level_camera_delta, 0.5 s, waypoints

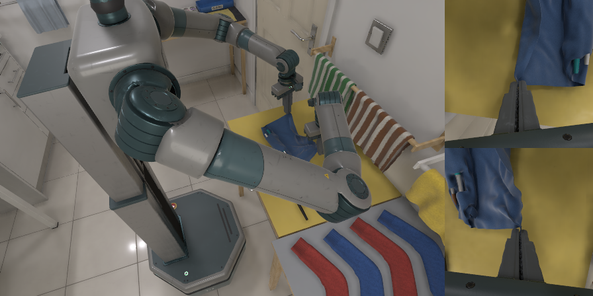R 316 790 604, 13 99 3, 98 -14 17, 1. L 226 790 851, 12 99 4, -87 13 -48, 2. Base. Camera 1641, -7 77 63, 100 9 0

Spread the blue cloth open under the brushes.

R516529503501494494499 L514530507503506495498 B500500500
